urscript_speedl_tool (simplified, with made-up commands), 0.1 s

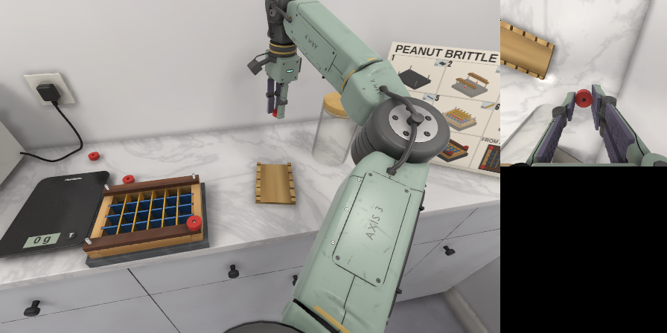R 77 325 587, 1 100 1, -37 -1 93, 25. Base. Head 9 43. Camera 450, 0 68 73, 100 0 0

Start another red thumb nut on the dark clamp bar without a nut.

speedl(in_tool([0.182, -0.002, 0.004, -0.04, -0.01, -1.32]), a=5)
rq_move(255)
set_base([0.000, 0.000, 0.00])
set_head([0.00, 0.00])
